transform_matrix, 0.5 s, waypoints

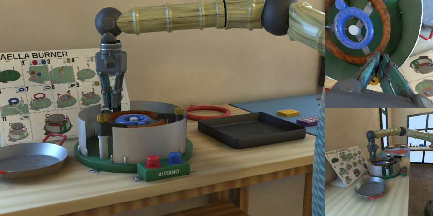R 862 128 112, 0 0 -100, 75 66 0, 9. Base. Camera -290 748 406, 80 -55 -24, -57 -82 0
matrix: -0.658 0.753 -0.004 0.862 0.753 0.658 -0.003 0.128 0.000 -0.005 -1.000 0.112; gripper: 0.009
base: 0.000 0.000 0.000

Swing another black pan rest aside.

matrix: -0.360 0.933 0.002 0.877 0.933 0.360 -0.001 0.137 -0.002 0.002 -1.000 0.110; gripper: 0.000
base: 0.000 0.000 0.001
